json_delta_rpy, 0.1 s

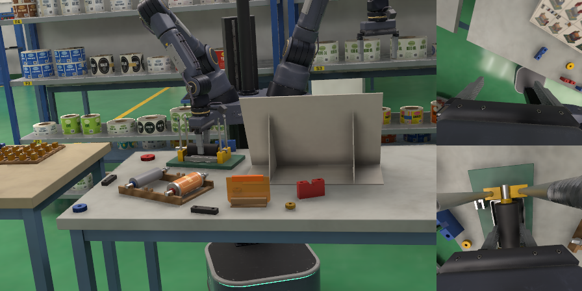R 384 -254 56, -1 0 -100, 85 -53 -1, 44. L 425 374 325, 0 0 -100, 0 -100 0, 110. Base. Camera 2252 -457 565, -96 13 -26, 15 98 -8

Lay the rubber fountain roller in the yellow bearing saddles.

{"right": {"position": {"x": 0.0, "y": 0.4, "z": -1.8}, "grip": 0.31}}
